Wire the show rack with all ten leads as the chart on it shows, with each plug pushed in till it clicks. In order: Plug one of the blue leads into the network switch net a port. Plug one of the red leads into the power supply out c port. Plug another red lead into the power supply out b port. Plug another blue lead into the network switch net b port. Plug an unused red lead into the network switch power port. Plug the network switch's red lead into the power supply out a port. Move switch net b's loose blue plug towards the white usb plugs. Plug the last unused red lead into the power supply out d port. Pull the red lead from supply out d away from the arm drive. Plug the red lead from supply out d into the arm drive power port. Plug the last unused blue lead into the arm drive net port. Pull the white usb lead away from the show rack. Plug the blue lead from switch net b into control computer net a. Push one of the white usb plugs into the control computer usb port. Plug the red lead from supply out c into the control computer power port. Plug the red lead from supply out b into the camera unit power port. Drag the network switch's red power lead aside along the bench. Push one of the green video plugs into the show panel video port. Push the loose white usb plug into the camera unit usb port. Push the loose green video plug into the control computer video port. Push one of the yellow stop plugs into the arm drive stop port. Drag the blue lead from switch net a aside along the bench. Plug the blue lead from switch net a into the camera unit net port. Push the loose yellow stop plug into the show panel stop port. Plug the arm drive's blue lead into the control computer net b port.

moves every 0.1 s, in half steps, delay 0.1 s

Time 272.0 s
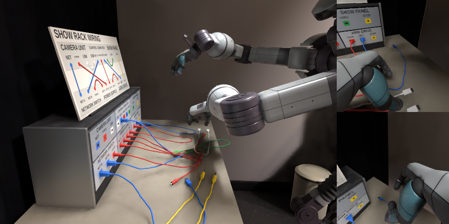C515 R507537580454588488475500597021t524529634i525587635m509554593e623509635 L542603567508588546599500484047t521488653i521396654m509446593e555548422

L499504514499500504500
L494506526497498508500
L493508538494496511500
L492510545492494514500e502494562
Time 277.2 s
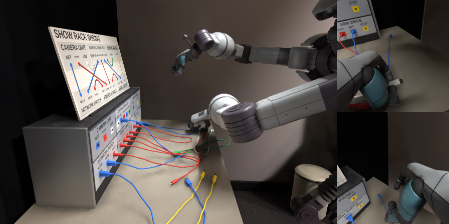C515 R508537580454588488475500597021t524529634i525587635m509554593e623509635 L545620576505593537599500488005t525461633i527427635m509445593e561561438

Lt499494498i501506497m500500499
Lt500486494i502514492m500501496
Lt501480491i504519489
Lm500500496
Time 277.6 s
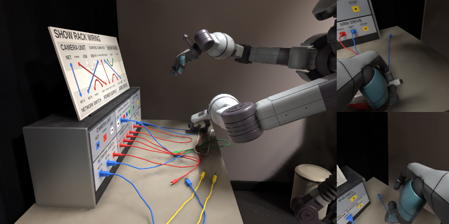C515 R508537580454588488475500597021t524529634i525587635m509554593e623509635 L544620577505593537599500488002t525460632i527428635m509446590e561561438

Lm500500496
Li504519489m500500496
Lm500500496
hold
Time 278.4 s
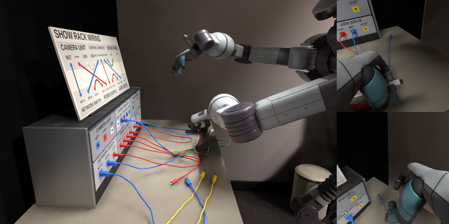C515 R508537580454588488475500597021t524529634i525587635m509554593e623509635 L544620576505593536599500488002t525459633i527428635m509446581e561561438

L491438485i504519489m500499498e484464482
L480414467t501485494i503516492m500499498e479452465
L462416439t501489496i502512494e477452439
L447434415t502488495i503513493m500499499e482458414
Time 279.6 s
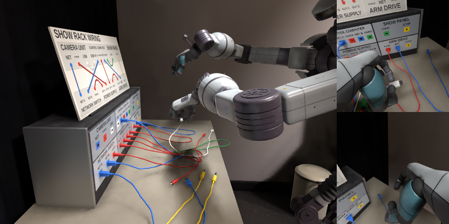C515 R508537580454588488475500597021t524529634i525587635m509554593e623509635 L514588528499593538600499505002t522459633i528429636m509444578e557541395

L441466400498432499500t504484492i502514492e501486486
L440468399497430500500t504482491i502516491e499486492
L439466400497430500500t504480489i503517489e496486502
L439466400497430500500t505479488i503519487e495486506
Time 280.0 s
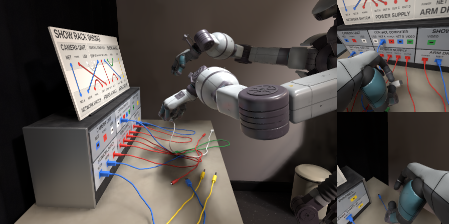C515 R508537580454588488475500597021t524529634i525587635m509554593e623509635 L500580505482593533586498552001t524458634i532430637m509444578e558538389

L439466400496430499500e494484511
L437466402496430499500e492484517
L430472408497430500500e489490530
L419484418497432500500e486490543
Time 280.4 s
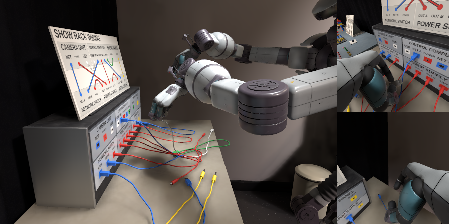C515 R508537580454588488475500597021t524529634i525587635m509554593e623509635 L486573483469593520549498587003t524460634i527429636m509444578e557535390

L414502444498440499500e483494563
L417518470497452500500e483498573
L433526491497468500500e487502568
L450522501497482500500e491500554
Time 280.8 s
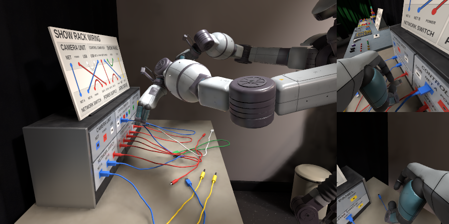C515 R507537580454588488475500597021t524529634i525587635m509554593e623509635 L468574472465593506512498599003t525460634i527429636m509444578e554534401

L468514505498492503500
L482510504
L488504503t502478489i504520488
L493504502t501482491i503517490
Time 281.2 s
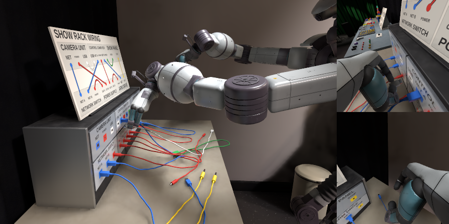C515 R508537580454588488475500597021t524529634i525587635m509554593e623509635 L461577472464593504507499600003t525460634i527429636m509444578e553534409

L496504502t502480490i504519489
hold
Lt503480490
Lt504482491i503518489
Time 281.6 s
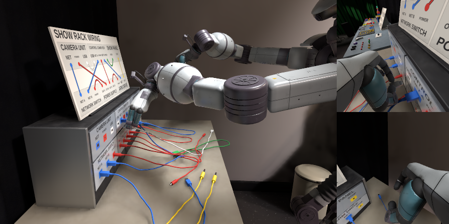C515 R508537580454588488475500597021t524529634i525587635m509554593e623509635 L461577472463593504507499600002t522459634i528430637m509444578e553534409

Lt505479489i504520488
Lt505477487i505521486
Lt505476487i505522486
hold
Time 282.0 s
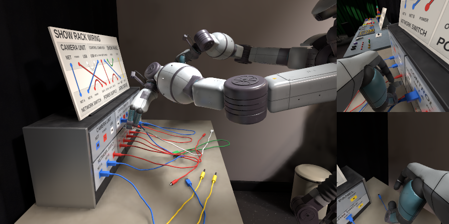C515 R508537580454588488475500597021t524529634i525587635m509554593e623509635 L461577472463593504506499600002t522459635i527430637m509444578e553534409

L497498500500500497500
L492492501
L487486500499500494500
L484486498501500493500t505478488i504520487
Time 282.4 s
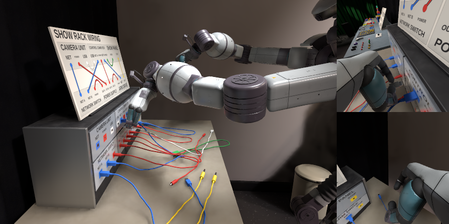C515 R508537580454588488475500597021t524529634i525587635m509554593e623509635 L460576472465594504507498600002t521459635i527430637m509444578e553533410

L486488499501500493500t505482490i504516490m500500499
L487492500t504486493i502513493
L489496501i503512493
L490498500
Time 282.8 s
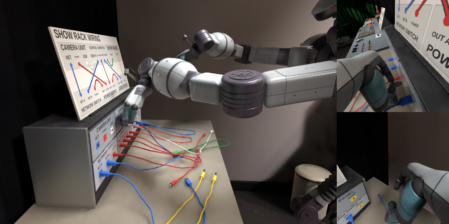C515 R507537580454588488475500597021t524529634i525587635m509554593e623509635 L457574472469595504506498600002t522460635i527430637m509444578e552531414

L492500501m500500501
L493500499
L494500501
Lt503485493i501514492
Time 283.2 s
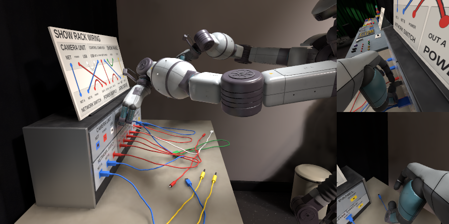C515 R508537580454588488475500597021t524529634i525587635m509554593e623509635 L456574472469595504506498600002t523459635i529430637m509444578e552530415

Lt503483492i501516491
L497500500t504482491i502517490
Lt503483492i501516491
Lt504482491i499517489
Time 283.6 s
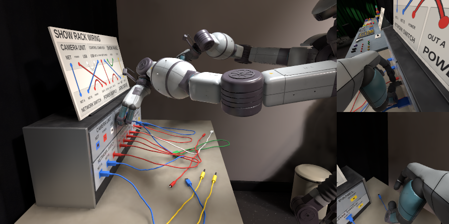C515 R508537580454588488475500597021t524529634i525587635m509554593e623509635 L455574472469595504506498600001t522459635i530431638m509444578e552530415

Lt505484492i501516490m500500499
Lt505487494i502513492
Lt504486493
Lt504485492i499514490
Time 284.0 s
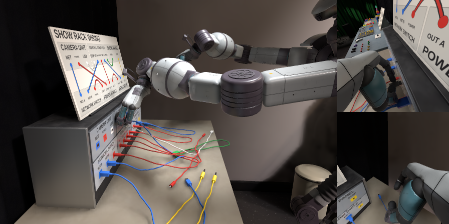C515 R508537580454588488475500597021t524529634i525587635m509554593e623509635 L455574472469595504506498600001t522459635i529431638m509444578e552530415

Lt504486493i502512492m500500501
hold
Lt504485492i497513492
Lt505483492
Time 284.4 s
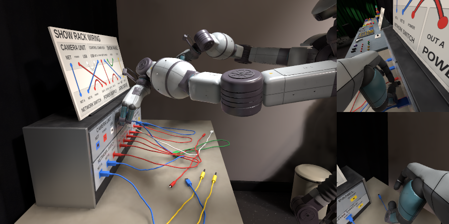C515 R508537580454588488475500597021t524529634i525587635m509554593e623509635 L455574472469595504506498600002t521460636i527431637m509444578e552530415

Lt504485493i502511494
Lt505484492i503513493
L506500499t505483491i503514492
L513500500t505482491
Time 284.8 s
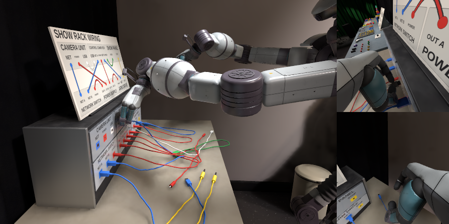C515 R508537580454588488475500597021t524529634i525587635m509554593e623509635 L455574472469595504506498600002t523460636i529431637m509444579e552530415

L520500498
L524500496
L521500496e500500487
L516500500e499494492
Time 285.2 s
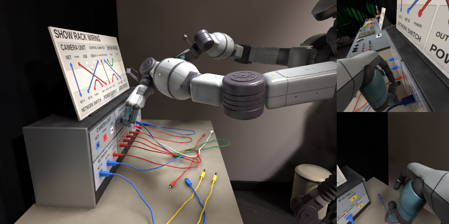C515 R508537580454588488475500597021t524529634i525587635m509554593e623509635 L459574472469595504506498600002t523460636i529431637m509444579e552532412

L507500501500500497500e500496497
hold
hold
hold
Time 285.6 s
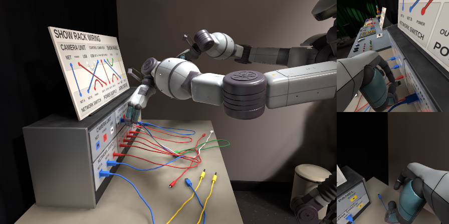C515 R507537580454588488475500597021t524529634i525587635m509554593e623509635 L461574472470595504506498600002t523460636i529431637m509444579e552531411

L497500500503500500500
L492498501
L484500500506500499500
L480500502508500499500
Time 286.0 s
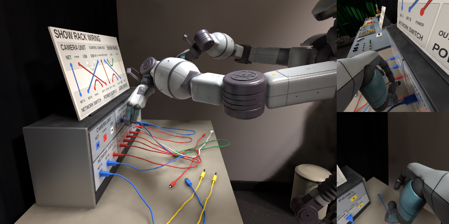C515 R508537580454588488475500597021t524529634i525587635m509554593e623509635 L460574472470595505506497600002t523460636i529431637m509444579e552531411

L483500502507500498500
L486500502
L489498501
L493498499
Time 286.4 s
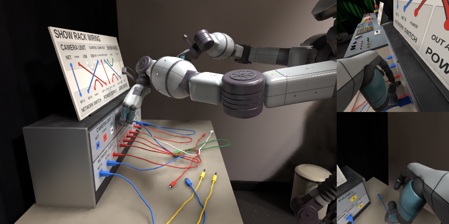C515 R507537580454588488475500597021t524529634i525587635m509554593e623509635 L456574472471595509506493600002t523460636i529431637m509444579e552531414

L493498499502500501500
L493500499
L494500501500502500500
L494500501t505481489i501515491
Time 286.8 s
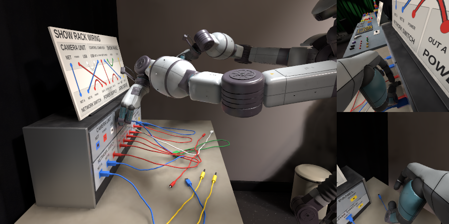C515 R508537580454588488475500597021t524529634i525587635m509554593e623509635 L455574472471595510506492599002t522460636i529431637m509444579e552530414

L496500499500502500500t506478488i502517489
Lt506476486i502520487
Lt507474485i502522485
Lt506477487i503519488m500500499
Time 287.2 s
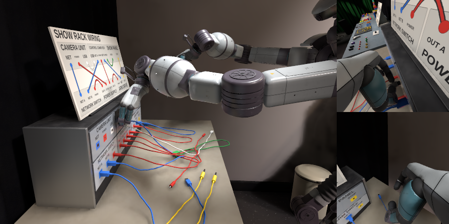C515 R508537580454588488475500597021t524529634i525587635m509554593e623509635 L454574472471595510508492599002t522460636i527431637m509444579e552530414

Lt506480489i503515491
Lt506482490i503514492
Lt506479488i503516490
L497500500t505482490i502514492
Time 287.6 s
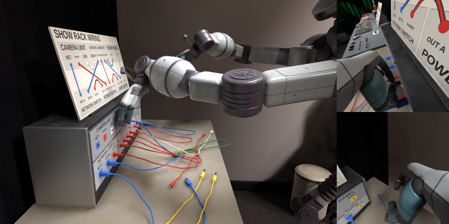C515 R508537580454588488475500597021t524529634i525587635m509554593e623509635 L455574472471595510507492599002t523459635i529431637m509444578e552531414

Lt505480489i501517489m500500501
Lt506477487i503520487
Lt506475485i503523484
Lt506473483i504524483
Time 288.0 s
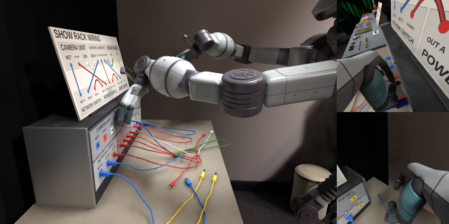C515 R508537580454588488475500597021t524529634i525587635m509554593e623509635 L454574472471595510508492599002t523459635i528430638m509444578e552530414

Lt506475485i504522485m500500499
Lt506479488i504518489m500500498
Lt505481490i503516490
hold
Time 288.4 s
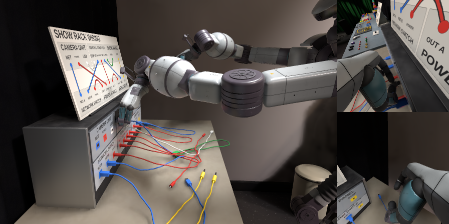C515 R508537580454588488475500597021t524529634i525587635m509554593e623509635 L454574472471595510508492599002t523460636i527430638m509444577e552530414

Lt505482490i503514491m500500501
L500500500500502500500t505480489i503517489
L498500499499504502500t505477487i503519487
L496500499496504502500
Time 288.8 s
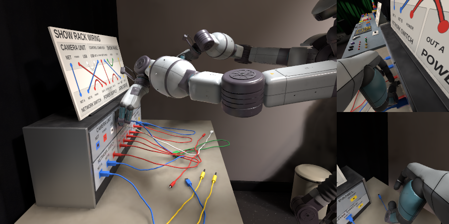C515 R508537580454588488475500597021t524529634i525587635m509554593e623509635 L454574472471595510509492599002t523460636i527430638m509444578e552530414

L496500499492504501500t505481490i503515490
L494498501490504500500t505480489i503517489
L493498502494504501500t506478487i504520487
L492500501502504501500t506475485i505522485
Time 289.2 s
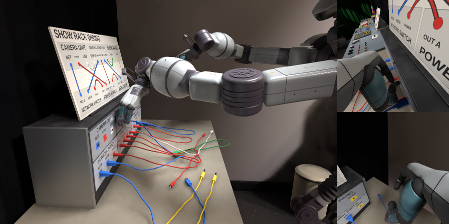C515 R508537580454588488475500597021t524529634i525587635m509554593e623509635 L454574472471595506512498599002t523459635i527430638m509444578e552530414

L491500498507504501500t506472483i505524483
L490498497511502499500t506470481i506526481
L490498500511502499500t507469480i507527480
L492500501513500500500m500500501
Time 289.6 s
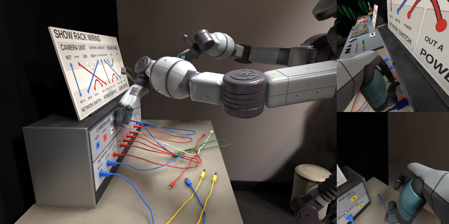C515 R508537580454588488475500597021t524529634i525587635m509554593e623509635 L453574472471595511513492599002t521459635i527430638m509444578e552531412

L492500501508500499500i506527480
L490500503
L490498503494500501500
L489498504492500501500e496484518
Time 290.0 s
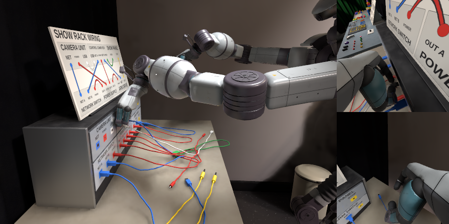C515 R508537580454588488475500597021t524529634i525587635m509554593e623509635 L453574472472595515513488598002t521459636i527430638m509444579e552531411

L486500504493500502500
L485500503
L483502502
L482502504
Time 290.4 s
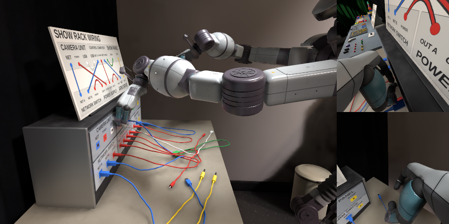C515 R508537580454588488475500597021t524529634i525587635m509554593e623509635 L451573472471595511514492599001t520459636i527430637m509444579e552529413

L480502502500500500500t508470480i506527479
hold
L497504500
hold
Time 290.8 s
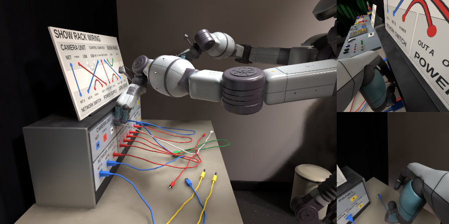C515 R508536580454588488475500597021t524529634i525587635m509554593e623509635 L451573472471595511514492599001t518459635i527430637m509444579e552529414

hold
hold
hold
hold
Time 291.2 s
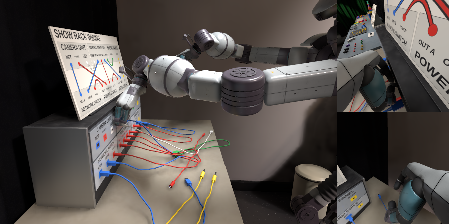C515 R508537580454588488475500597021t524529634i525587635m509554593e623509635 L451573472471595511514492599001t519459635i527430637m509444579e552529414

hold
L497502500
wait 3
L500500500
hold
hold
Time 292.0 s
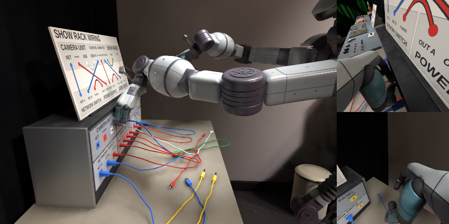C515 R508537580454588488475500597021t524529634i525587635m509554593e623509635 L451573472471595511514492599001t519459635i528431637m509444579e552529413

hold
L500500500
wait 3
Lt508472483i505525482
Lt504487493i502512493
Lt500501500i500501500
Li500499500
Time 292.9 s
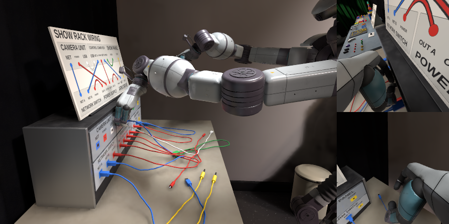C515 R508537580454588488475500597021t524529634i525587635m509554593e623509635 L451573472471595511514492599001t519459636i528431637m509444579e552529413

Lt500501500
Lt500502500i500498500
Lt500503500i500497500
Lt501505499i499492499m500501502
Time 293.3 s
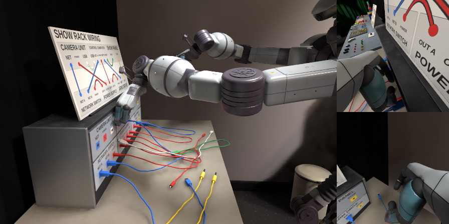C515 R508537580454588488475500597021t524529634i525587635m509554593e623509635 L451573472471595511514492599003t519460635i528430637m509444579e552529413

Lt503505498i498488498m500501507
Lt504505499i498486498m500500507
Lt503502499i499493499m500500507
Lt502500500i500499500m500500507
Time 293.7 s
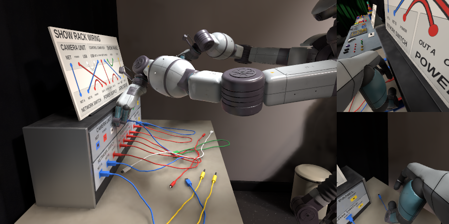C515 R507537580454588488475500597021t524529634i525587635m509554593e623509635 L451573472471595511514492599015t522466634i526416635m509445585e552529413

Li500503500m500501506
Li500503500m500501504
hold
L500502500m500500501
